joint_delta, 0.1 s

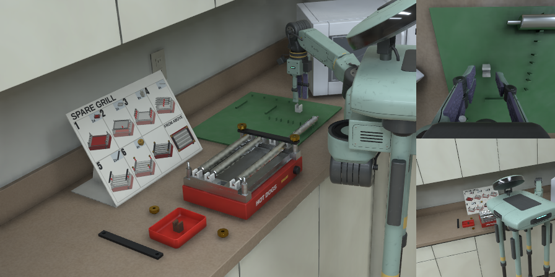R joints 90 106 -83 48 -82 106 -24, 507 -591 74, 0 1 -100, 26 97 1, 38. Torso joints 616. Base. Camera 32 1466 894, 35 -84 -42, -93 -35 -7

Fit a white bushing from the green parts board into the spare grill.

R502499500504499497503500 B500500500
